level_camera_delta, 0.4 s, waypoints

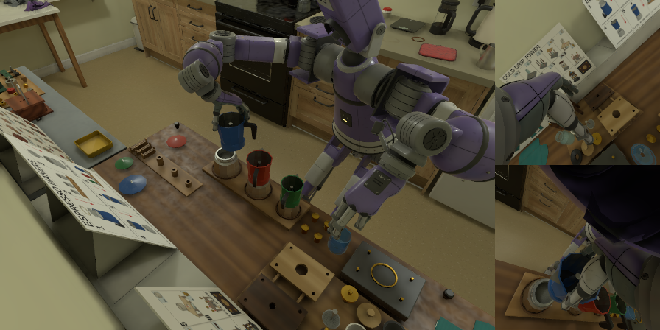R -60 594 820, 4 100 -5, 84 0 55, 95, tips 15 -9 124, 21 106 124, 4 97 126, -13 94 122. L 224 530 379, 0 100 0, 81 0 59, 93, tips 15 7 125, 24 -101 125, 6 -101 125, -10 -40 66. Base. Camera 832, 0 70 72, 100 0 0

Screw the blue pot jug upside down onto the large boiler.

R497501506505480505485t499543501i498474505m500483499r500496500 L500500500500500500501t500500500i500500500m500500500r500500500 B500500500
